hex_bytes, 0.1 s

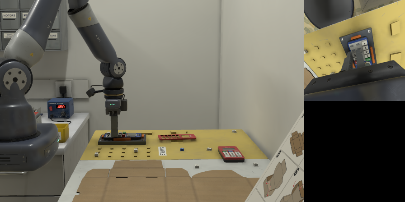R -130 356 1443, 0 100 0, 0 0 100, 13. Base. Camera 393, 0 17 99, 100 1 0

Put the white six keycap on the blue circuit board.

800800800800800800BE0800800800
